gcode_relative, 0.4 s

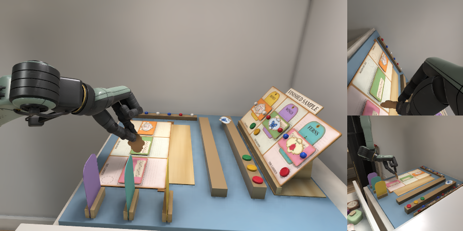R 517 -136 112, 58 1 -82, 46 82 33, 0, tips 20 40 148, 23 56 149, 8 54 76, -14 51 68. Camera 440 -684 378, 30 88 -37, 95 -31 4

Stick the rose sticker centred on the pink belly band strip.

G91 G1 X-0.6 Y-3.4 Z-16.1 A-1.2 B2.4 C-1.0 S0.0
M100 (thumb) -0.3 1.3 0.6
M100 (ring) 0.2 0.0 -1.0
